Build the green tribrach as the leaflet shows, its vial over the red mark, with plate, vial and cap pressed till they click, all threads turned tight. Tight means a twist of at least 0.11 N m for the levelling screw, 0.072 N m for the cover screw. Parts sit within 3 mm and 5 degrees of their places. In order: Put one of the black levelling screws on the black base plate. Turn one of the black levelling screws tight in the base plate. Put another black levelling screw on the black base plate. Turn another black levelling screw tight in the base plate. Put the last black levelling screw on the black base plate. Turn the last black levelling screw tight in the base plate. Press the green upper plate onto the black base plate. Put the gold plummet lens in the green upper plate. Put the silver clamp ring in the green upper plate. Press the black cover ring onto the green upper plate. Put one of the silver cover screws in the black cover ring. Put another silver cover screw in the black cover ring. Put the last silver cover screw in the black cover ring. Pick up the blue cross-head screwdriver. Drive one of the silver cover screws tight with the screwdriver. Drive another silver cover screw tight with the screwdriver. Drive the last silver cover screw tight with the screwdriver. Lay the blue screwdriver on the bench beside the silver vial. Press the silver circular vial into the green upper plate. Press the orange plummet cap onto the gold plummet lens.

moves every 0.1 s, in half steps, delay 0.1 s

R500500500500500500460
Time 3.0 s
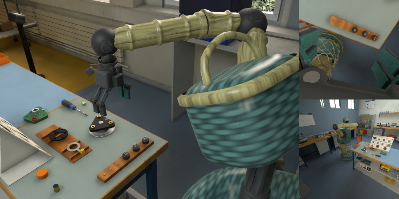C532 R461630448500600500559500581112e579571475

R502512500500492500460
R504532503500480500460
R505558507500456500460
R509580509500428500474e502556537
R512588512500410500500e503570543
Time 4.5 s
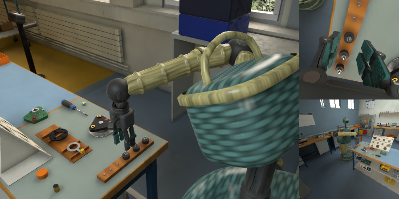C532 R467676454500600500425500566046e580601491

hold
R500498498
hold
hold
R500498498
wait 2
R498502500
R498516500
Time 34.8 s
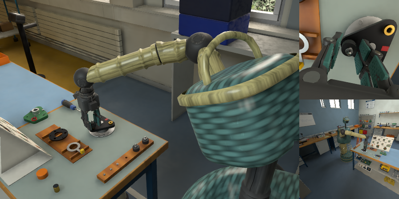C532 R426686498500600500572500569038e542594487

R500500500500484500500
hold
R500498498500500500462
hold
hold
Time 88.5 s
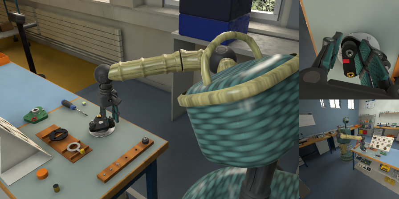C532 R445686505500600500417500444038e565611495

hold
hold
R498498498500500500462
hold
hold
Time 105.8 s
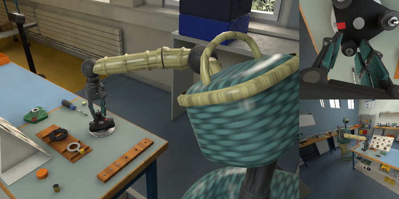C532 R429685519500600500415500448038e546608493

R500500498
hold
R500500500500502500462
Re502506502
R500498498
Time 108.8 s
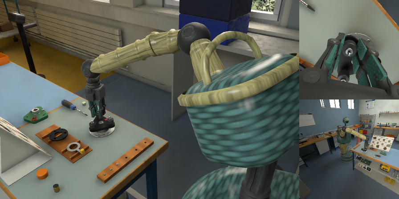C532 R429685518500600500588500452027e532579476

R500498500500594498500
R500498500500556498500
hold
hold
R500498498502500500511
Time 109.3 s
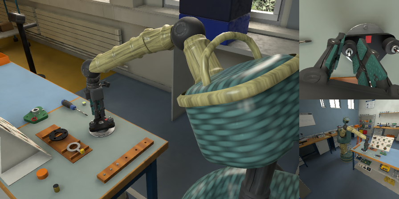C532 R429685519500600500549500413027e528575472

hold
hold
hold
hold
R500500500500470500500e512514514
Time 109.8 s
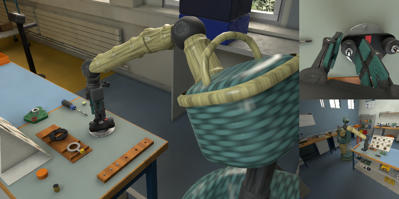C532 R429685519500600500549500413038e528575472

R500500500500426500500
R502500500500400498500e529534533
R500498500500392498500
R498500500498392500500e525538530
R498500498498392500500
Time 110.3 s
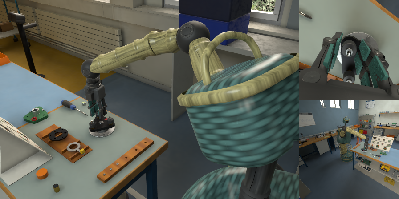C532 R429685519500600500596500474038e535584480

R500500498500392500500e522532524
R500498498500392500500
R500498500500394500500e519532521
R500500500500396500500
R500500500500396500500e516530517
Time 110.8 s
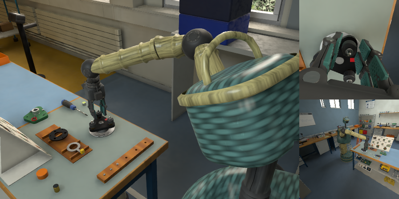C532 R429685519500600500572500569038e540592485

R500500498500396500500
R500500498500398500500e512526514
R500498498500398500500
R500500498500396500500e508526513
R498500500500396500500
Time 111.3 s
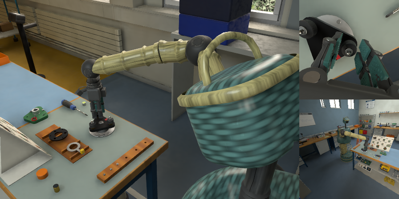C532 R429685519500600500491500600038e543598488

R500500500500398498500e506524511
R500498498500398500500
R500500498500398500500
R500500500500398500500e505522509
R498498500500396500500
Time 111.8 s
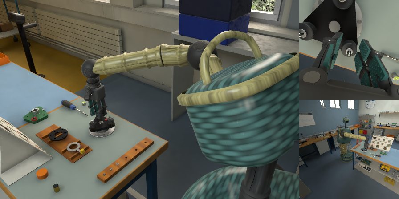C532 R429685519500600500408500538038e545605492

R500500498500396500500e505520507
R500498498500400500500
R500498498500414500500e503516507
R498498498500434500500
R500502500500462500500
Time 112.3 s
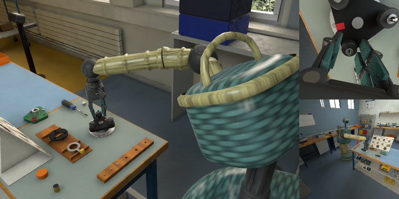C532 R429685518500600500413500451038e546609493

hold
R500498498500498500500
R500498498500500500462
hold
hold
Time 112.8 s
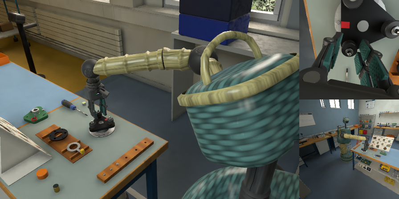C532 R429685519500600500419500441032e546609493

hold
R500498500500506500500
R500498498500538500500e496498499
R500500498500576500500
R500500498500596500500e495486495
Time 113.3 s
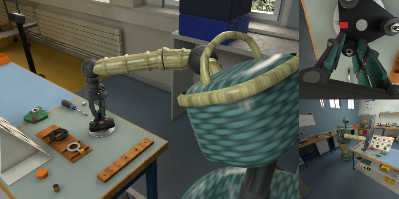C532 R429685519500600500409500459027e546608493

R500500498500600500500
R500500498500600500500e495482493
R500500498500602500500
R500500498500604500500e493482493
R500500500500604500500
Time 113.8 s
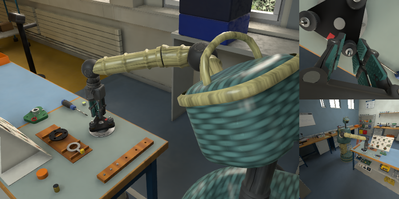C532 R429685519500600500415500553027e545603491

R500500500500604500500e493480491
R498500500502606500500
R498500500500604500500e491480491
R498500500500604500500
R498500500502604500500e490476488
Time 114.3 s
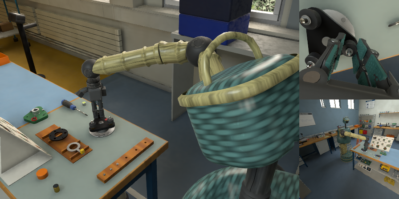C532 R429685518500600500499500600027e542597488

R498500500500604500500
R498500500500604500500e488476486
R498500500502604500500
R498500500500604500500e485472481
R498500500500604500500
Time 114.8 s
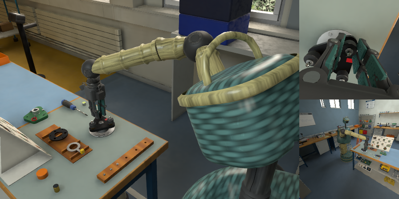C532 R429685518500600500578500563027e540591485

R500500500502604500500e481470481
R498500500500604500500
R500500500500604500500e478470476
R498500500500604498500
R500500500500604498500e474470473
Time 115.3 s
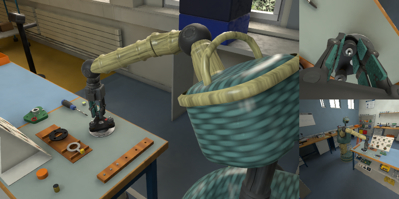C532 R429686519500600500591500459027e533581477

R498500500502604500500
R500500500500572498500
R500500500500528498500
hold
hold
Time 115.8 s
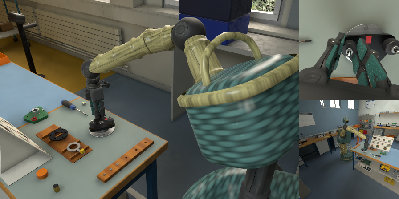C532 R429686519500600500550500413027e529576473

R500498498500500500511
hold
hold
hold
R498500500500486500500e507508507
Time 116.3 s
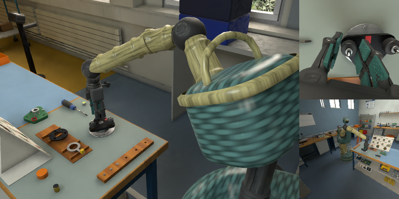C532 R429685519500600500549500413038e529576473

R500500500500444500500
R500500500500408500500e526530528
R500500500500394500500
R500500500500392500500e527536531
R500498498500392500500
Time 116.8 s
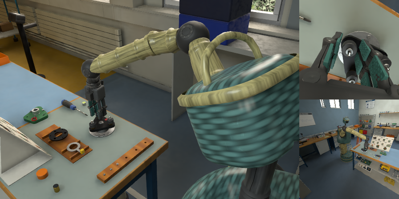C532 R429686519500600500590500456038e533581478

R500500498500392500500e522534524
R498500498500392500500
R500500500500394500500e517532521
R500500500500396500500
R500500500500396500500e515530519
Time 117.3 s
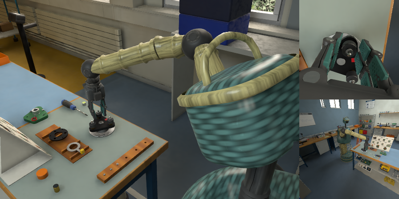C532 R429686519500600500583500555038e539590484

R500500498500396500500
R500500498500396500500e512526514
R500498498500398500500
R500498498500398500500e508524511
R498498498500398500500
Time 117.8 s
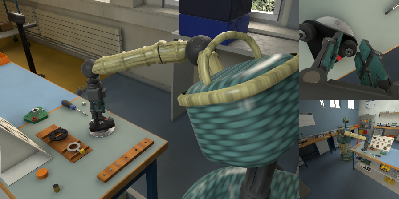C532 R429686519500600500489500599038e543599489

R500502500500396500500e508526511
R500500500500396500500
R500498500500398500500e507522509
R498498498500398500500
R500500498500396500500e507522509
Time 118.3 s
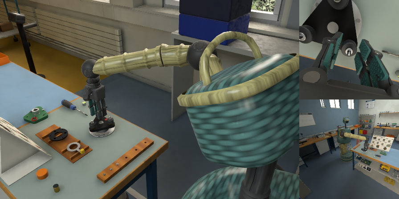C532 R429686519500600500411500545038e545605492

R500500498500398500500
R500500500500398500500e505518507
R498498500500406500500
R500500498500424500500
R500500498500450500500e501512504
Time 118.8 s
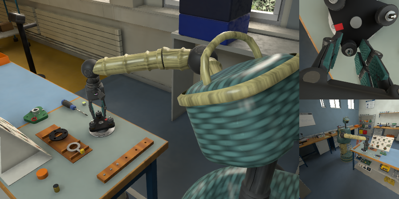C532 R429686519500600500408500461038e546609493

R500498498500480500500
hold
hold
R498498498500500500462
hold
R500500500
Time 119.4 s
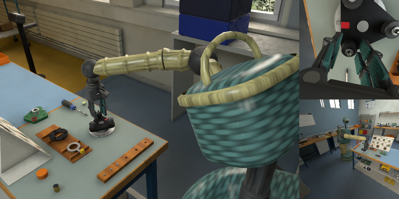C532 R429686518500600500419500442035e546610494

hold
hold
hold
R500500500500524500500
R500500500500564500500
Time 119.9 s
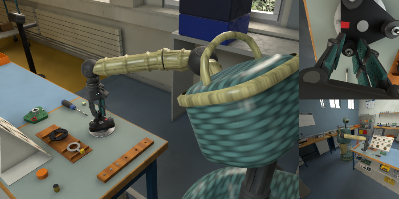C532 R429686519500600500417500444027e546610494

R500500500502590500500e499486496
R500500500502598500500
R500500500500600500500e497484493
R500500500500602500500
R500500500502602500500e495482493
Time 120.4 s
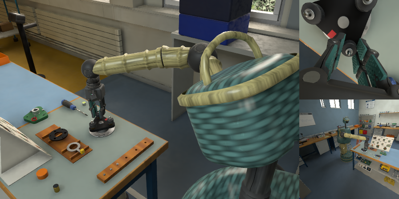C532 R429686519500600500407500537027e545605492

R500500498502604500500
R500500500500604500500e493480491
R500500500500604500500
R500500500502604500500e493478491
R498500500502604500500
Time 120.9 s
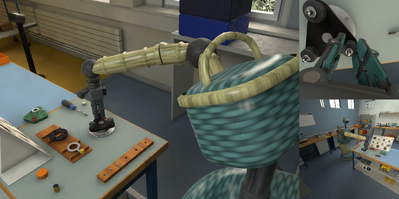C532 R429686519500600500471500596027e544600490

R498500500502604500500e490476488
R498500500502604500500
R500500500502604500500e488474486
R500500500500606500500
R500500500500604500500e484472483
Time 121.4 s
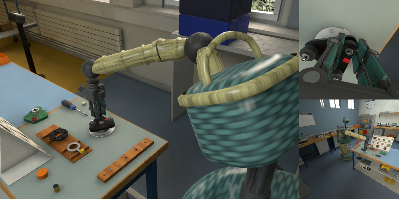C532 R429686519500600500565500576027e541594486

R498500500502604498500e482474483
R498500500500604498500
R498500500500604500500
R498500500502604498500e478468476
R500500500502604498500
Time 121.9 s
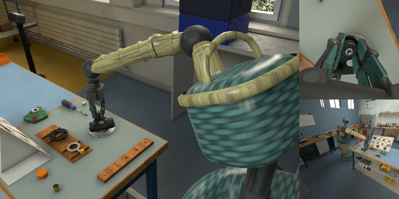C532 R429686519500600500597500476027e535584480

R500500500500604500500e476466472
R498500500500604498500e472470471
R498500500500590498500
R498500498500550500500
hold
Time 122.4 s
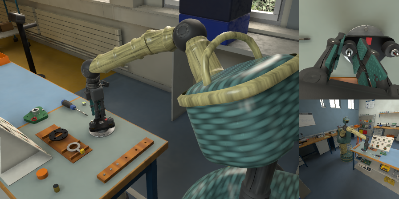C532 R429686519501600500552499414027e529577474

hold
R500500498502504500515
hold
R500498500500504500500
R498498500
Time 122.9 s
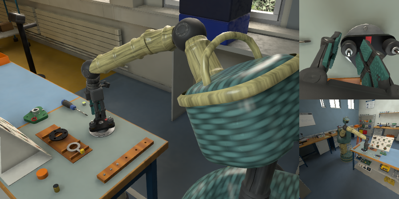C532 R429686518501600500550500413042e529577473

hold
hold
hold
R500478498
R501454496500498500500e515484494
R502434476500492500500e524472488
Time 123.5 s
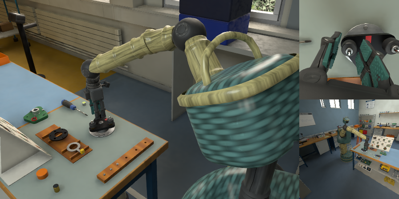C532 R429684519501600500549500413042e529576473

R501430454500484500500e528462480
R501440431500476500500e526460478
R500456413500472500500e526462478
R501466405500468500500e524466480
R501470405500466498500e521470481
